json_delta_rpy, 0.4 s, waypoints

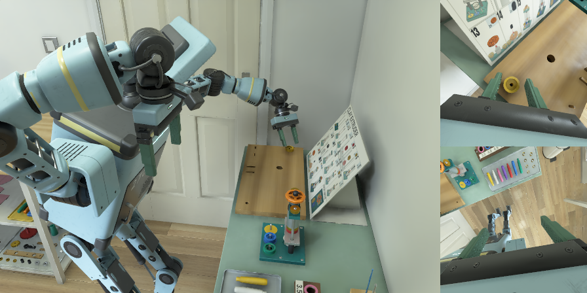R 328 -281 509, 0 0 -100, 0 -100 0, 110. L 491 582 66, 39 -51 -77, -79 -62 0, 49. Base. Camera 633 -846 904, -27 81 -52, 95 30 -2

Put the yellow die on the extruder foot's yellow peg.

{"right": {"position": {"x": -0.2, "y": -0.2, "z": -0.1}}, "left": {"position": {"x": -0.8, "y": 0.2, "z": -22.3}, "rotation": {"roll": 0.0, "pitch": -0.1, "yaw": 0.0}}, "base": {"forward": 0.0, "left": 0.1, "turn_left": 0.0}}
